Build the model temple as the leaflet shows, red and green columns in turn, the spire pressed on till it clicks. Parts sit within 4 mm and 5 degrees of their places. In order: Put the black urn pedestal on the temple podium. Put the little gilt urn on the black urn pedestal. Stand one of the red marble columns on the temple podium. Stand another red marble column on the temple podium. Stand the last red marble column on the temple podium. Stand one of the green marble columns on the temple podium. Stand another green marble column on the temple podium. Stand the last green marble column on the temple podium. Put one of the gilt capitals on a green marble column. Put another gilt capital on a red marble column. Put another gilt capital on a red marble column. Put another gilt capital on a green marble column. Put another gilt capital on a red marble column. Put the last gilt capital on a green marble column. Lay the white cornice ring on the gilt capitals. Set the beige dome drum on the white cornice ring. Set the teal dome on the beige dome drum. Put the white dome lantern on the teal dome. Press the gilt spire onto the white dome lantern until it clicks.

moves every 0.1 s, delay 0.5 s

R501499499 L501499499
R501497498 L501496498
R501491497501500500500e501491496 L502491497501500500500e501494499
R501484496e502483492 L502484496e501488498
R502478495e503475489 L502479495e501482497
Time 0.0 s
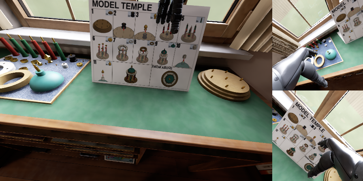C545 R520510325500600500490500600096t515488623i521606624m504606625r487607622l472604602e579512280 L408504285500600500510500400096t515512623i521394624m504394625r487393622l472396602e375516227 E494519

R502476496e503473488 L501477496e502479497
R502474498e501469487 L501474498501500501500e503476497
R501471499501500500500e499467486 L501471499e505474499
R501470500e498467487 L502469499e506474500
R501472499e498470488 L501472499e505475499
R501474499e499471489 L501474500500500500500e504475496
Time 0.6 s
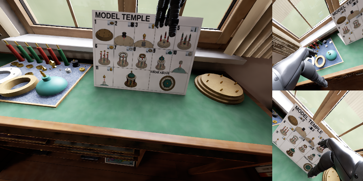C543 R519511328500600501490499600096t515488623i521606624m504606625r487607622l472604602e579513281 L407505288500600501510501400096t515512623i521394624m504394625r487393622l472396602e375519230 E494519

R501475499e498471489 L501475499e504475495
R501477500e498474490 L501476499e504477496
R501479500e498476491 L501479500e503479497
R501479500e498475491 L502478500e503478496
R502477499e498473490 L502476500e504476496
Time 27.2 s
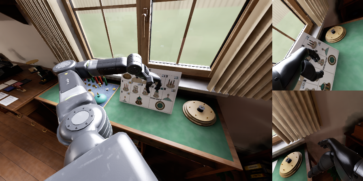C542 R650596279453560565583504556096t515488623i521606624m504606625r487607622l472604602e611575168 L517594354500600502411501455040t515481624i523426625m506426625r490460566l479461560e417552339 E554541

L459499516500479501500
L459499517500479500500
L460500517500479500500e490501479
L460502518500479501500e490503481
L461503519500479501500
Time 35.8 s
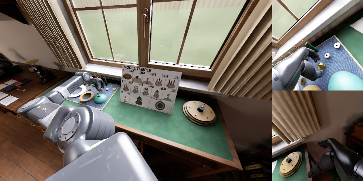C542 R651596279453560565583504556096t515488623i521606624m504606625r487607622l472604602e611575168 L412634405500600500478500403036t515478624i523427625m506428625r490460566l479461560e395576306 E554541

Lt500496500i500504500m500505500
Lt500499500i500504500m500501500
Lt500501500i500505500m500500499
L501496499t500496499i500501500m500503499
L501493499t500490498i500502499m500506498r500500498l500500498
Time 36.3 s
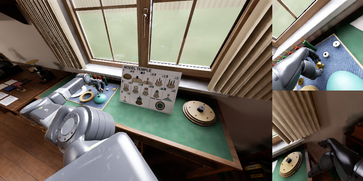C542 R651596279453560565583504556096t515488623i521606624m504606625r487607622l472604602e611575168 L412636406500600500478500402025t515474624i523433625m506435625r490460566l479461560e396577306 E554541

L501488499t501487497i499502498r500500497l501500497
L501485500i499504498
L501485500i499505499m499506498r500500497l501499497
L501488500t500488497m499507497r500500497
Lt501487497i499506499m500508497l500500498
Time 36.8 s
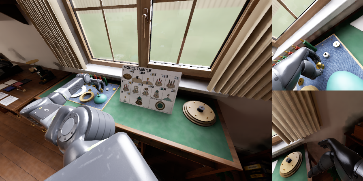C542 R651596279453560565583504556096t515488623i521606624m504606625r487607622l472604602e611575168 L412636405500600500478500403022t515474625i524438626m506437625r490460566l479461560e396577306 E554541

L501496500t501486496i499507498m500509497r500500497l500500498
Ll500500498
Lr500499497l500499498
hold
L503492498
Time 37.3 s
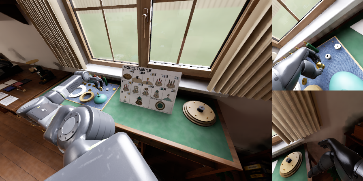C542 R651596279453560565583504556096t515488623i521606624m504606625r487607622l472604602e611575168 L412630405500600500478500403019t516471624i524437625m506438626r490460562l479460556e395575306 E554541

L507482496t500485496r500499498l500499498
L517471491500502500500
L528465485500506500500e495493492
L537464481500512500500i499506498r499498499e496496492
L541466479500517500500e498498496
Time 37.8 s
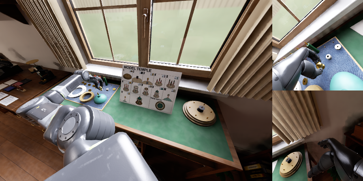C542 R651596279453560565583504556096t515488623i521606624m504606625r487607622l472604602e611575168 L412630406500600500478500403019t516472624i524438625m506438626r490459558l479460553e395574306 E554541

L543469479500519500500
L545471478500521499500
L546473477500521499500
L548475477500521499500e502498507
L549478477500521500500e504497512
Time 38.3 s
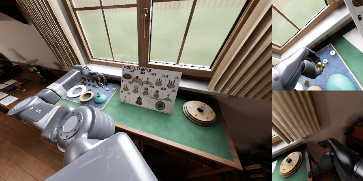C542 R651596279453560565583504556096t515488623i521606624m504606625r487607622l472604602e611575168 L422616400500600500470500405019t515471624i524438625m506438626r490458556l478459551e393571303 E554541

L549481478500521500500e505498514
L550484477500521500500e506497516
L551486477500521499500e508497519
L552489477500520499500e510495522
L553491478500520500500e512494525
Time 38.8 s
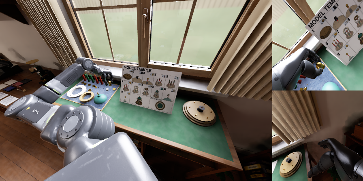C542 R651596279453560565583504556096t515488623i521606624m504606625r487607622l472604602e611575168 L444603389501600501439501421019t515471624i524438625m506438626r490457556l478459551e392569303 E554541

L552494478500520500500
L552496478500521500500
L552499478500521500500
L552498478501520499500
L553499478501517499500e525489531
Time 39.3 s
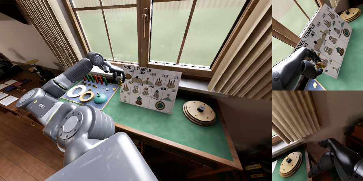C542 R651596279453560565583504556096t515488623i521606624m504606625r487607622l472604602e611575168 L470595378501600501415502448019t515471624i524438625m506438626r490457556l478459551e396567312 E554541

L553499477500510499500
L554499477500504500500
L555498477
L555500477500499499500
L556500478500498498500
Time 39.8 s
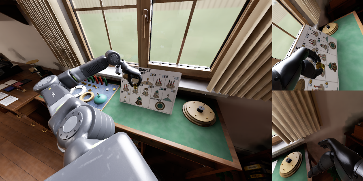C542 R651597279453560565583504556096t515488623i521606624m504606625r487607622l472604602e611575168 L496595367501600502402502482019t515471624i524438625m506438626r490457556l478459551e405562327 E554541

L556502479501498499500
L556503481501498499500
L556505483t501486496m500509495e556485521
L556505485500498499500e558485516
L556507487501498499500e559488511
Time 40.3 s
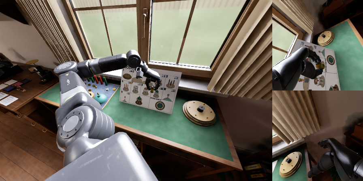C542 R651596279453560565583504556096t515488623i521606624m504606625r487607622l472604602e611575168 L523594356501600502400501491019t515471624i524438625m506438626r490457556l478459551e422553343 E554541

L556510490501498499500e561494507
L556512493501498499500e559497503
L556513496e558500499
L556515498501498499500e558504495
L555517499e557506491
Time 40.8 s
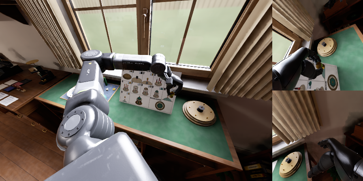C542 R651596279453560565583504556096t515488623i521606624m504606625r487607622l472604602e610575168 L552597346502600502401502488019t516472624i524438625m507439625r490457556l478459551e449546354 E554541

L554520500501498499500
L550522501
L539524501
L524522501
L510515502
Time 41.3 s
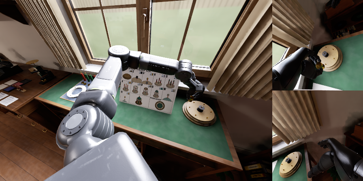C542 R650596279453560565583504556096t515488623i521606624m504606625r487607622l472604602e610574167 L581604342502600502401503485019t516472624i523438625m507439625r490457556l478459551e479544355 E554541

L502506503
hold
hold
L499499501500500499500
hold
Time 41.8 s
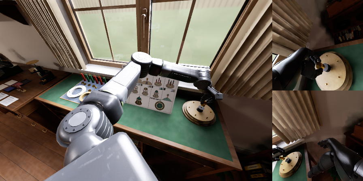C542 R650596279453560565583504556096t515488623i521606624m504606625r487607622l472604602e610575167 L603616342502600503401503484019t516472624i523438625m507439625r490457556l478459551e501551349 E554541

hold
L498498500
hold
hold
hold
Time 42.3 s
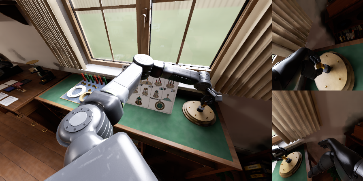C542 R650596279453560565583504556096t515488623i521606624m504606625r487607622l472604602e610575167 L604618342503600503401504484019t516472624i523438625m507439625r490457556l478459551e502553349 E554541

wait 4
L497498500
hold
hold
L499499500
Lt499485496i499505499m499508497
hold
L499499500500500501500
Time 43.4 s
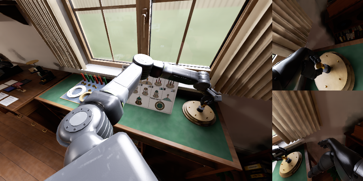C542 R650596279453560565583504556096t515488623i521606624m504606625r487607622l472604602e610575167 L604618342503600503401504484019t516472624i523438625m507439625r490457556l478459551e502553349 E554541

L500501501499500502500
L501504501499500502500
L500507500
L499508500
L498508500
L498505500
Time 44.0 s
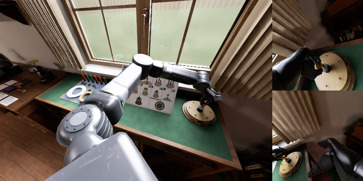C542 R650596279453560565583504556096t515488623i521606624m504606625r487607622l472604602e610575167 L604618343503600503401503484019t515472624i523438626m506438625r490457556l478459551e502553349 E554541

L499502500
hold
hold
hold
hold
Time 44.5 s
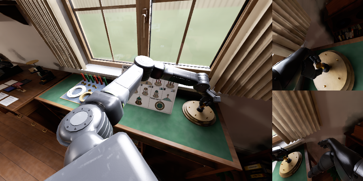C542 R650596279453560565583504556096t515488623i521606624m504606625r487607622l472604602e610575167 L604622343501600502401501484019t515472624i523438626m506438625r490457556l478459551e503555348 E554541

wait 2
Lt501493498i500503499m500504498
Lt501500500i500501500m500501500
L499499500t500501500i500499500m500499500
Lt500501500i500498500m500498500
Lt500501500i500497500m500497500
L498497499t500502500i500497500m500497500
L497488499t500507500i500492500m500492500r500502504l500500502e499492501
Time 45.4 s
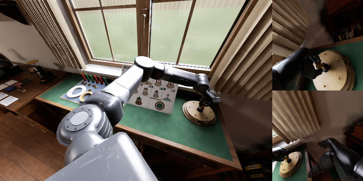C542 R650596279453560565583504556096t515488623i521606624m504606625r487607622l472604602e610575168 L604623343501600502401501484019t515472624i524438625m506438625r490457556l478459551e504555348 E554541

L496479500t500506500r500501504l500501503e497487502
L492477501t500503500m500494500r500502507l501502506
L488481500l500501503
L490489500t500499500m500499500r500500504
Lr500500502l500500502
Lr500500502
L499499500
